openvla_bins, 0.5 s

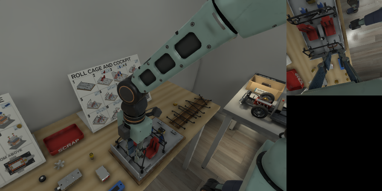R -33 208 542, -4 81 59, 70 44 -56, 28. Base. Camera 596, 4 -81 -59

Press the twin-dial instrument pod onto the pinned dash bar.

136 58 153 129 92 101 66 128 128 128
